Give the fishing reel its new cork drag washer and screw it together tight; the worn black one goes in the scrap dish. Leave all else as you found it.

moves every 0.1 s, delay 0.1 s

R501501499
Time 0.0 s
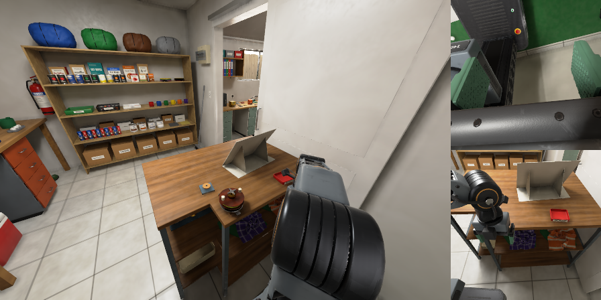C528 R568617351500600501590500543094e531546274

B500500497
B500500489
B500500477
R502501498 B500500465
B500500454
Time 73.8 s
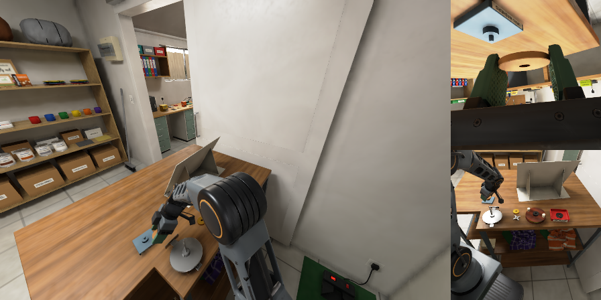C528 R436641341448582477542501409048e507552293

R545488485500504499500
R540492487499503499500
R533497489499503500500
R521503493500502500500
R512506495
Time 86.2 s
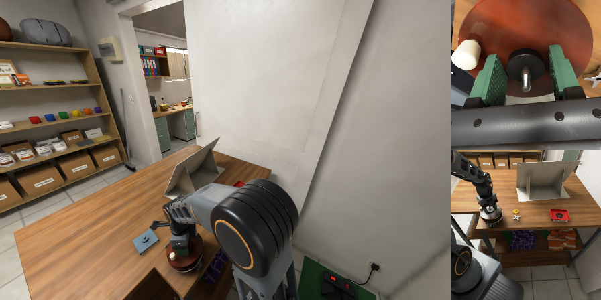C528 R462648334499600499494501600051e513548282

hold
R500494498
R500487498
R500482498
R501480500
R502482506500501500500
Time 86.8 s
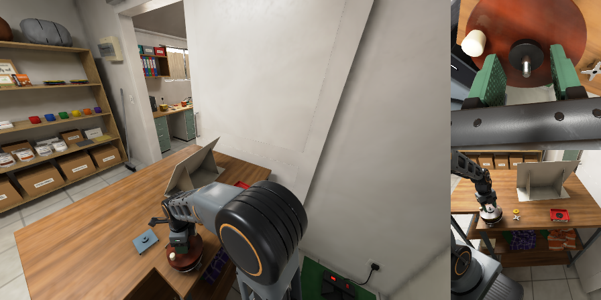C528 R462642334499600499494500600051e515547280

R504485514500503500507
R507490527500506500500
R509493538500508500500
R511499544500509500500
R512504545501510500500
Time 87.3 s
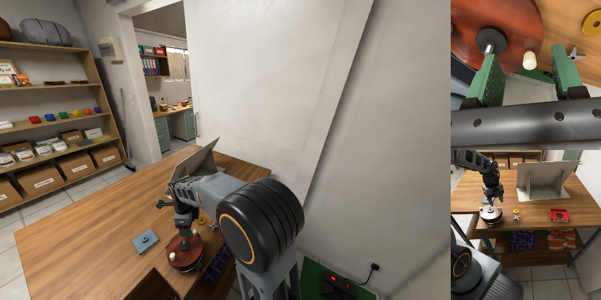C528 R465636348499600499503501600058e515548283

R513511544501510500500
R512519542501509500500
R511528537500508500500
R509535530500507499500
R506536519501505500500
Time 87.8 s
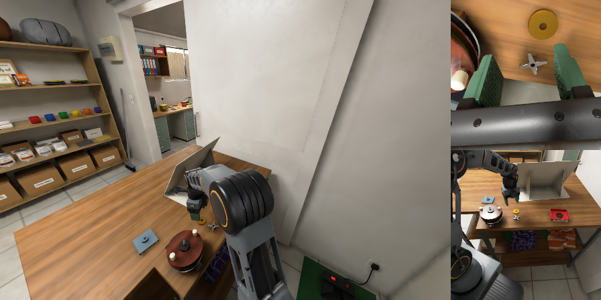C528 R471645370499600499519501598058e510554299

R503534510
R502525502501501500500
R501517500
R500509498
hold
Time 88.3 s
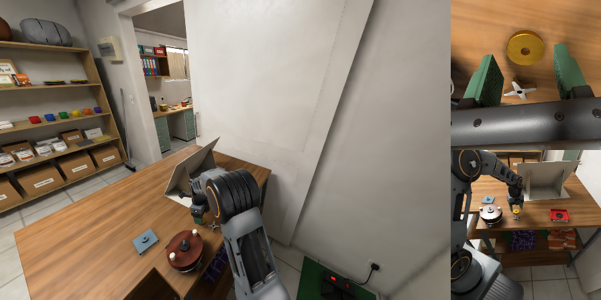C528 R472658374500600500523500597058e507560308

hold
R501500499
R501501499
R501508499
R501515498
R501517498
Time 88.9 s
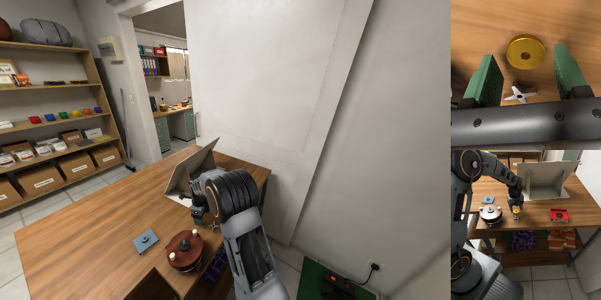C528 R472661374499600500523500597058e506560309

R500513499
hold
R500502499
R501500498
R501500498500500500472
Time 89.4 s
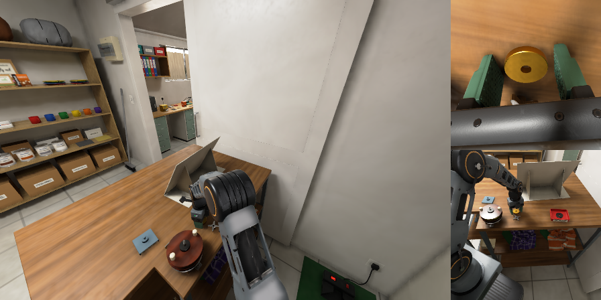C528 R472665374500600500523500597058e505562311

hold
hold
hold
hold
hold
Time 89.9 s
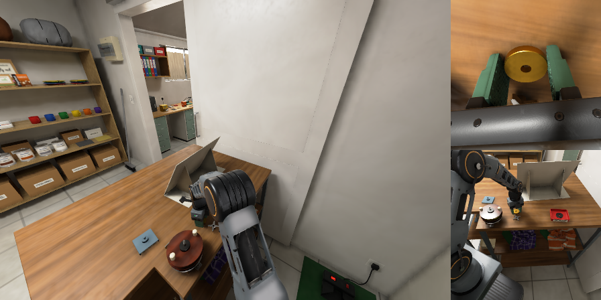C528 R472665374500600500523500597044e505562311

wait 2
R501492499
R501481498
R499467493500499500500
R497458487500497500500
R495455479500495500500
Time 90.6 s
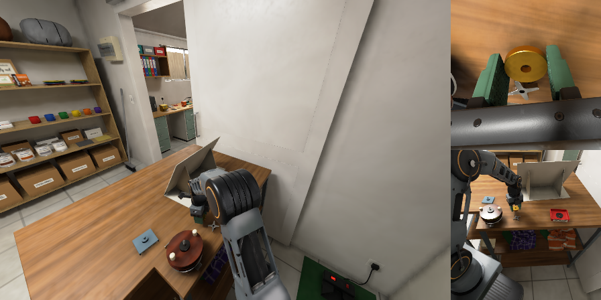C528 R471655373500600500522500598044e507559307

R494457470500494500500
R492464461500492500500
R490472455500491500500
R488481451500490500500
R488489449499490500500
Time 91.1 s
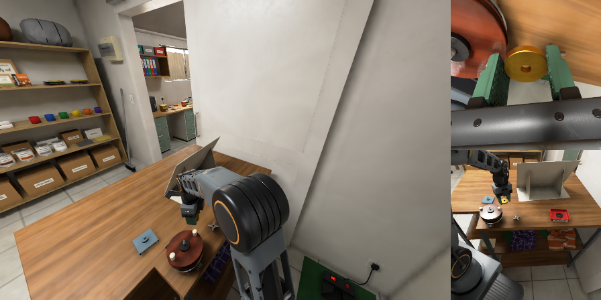C528 R467636355499600501509499600044e513550289

R490497452499490500500
R492503459499491500500
R495508472500494500500
R497510483
R499507493
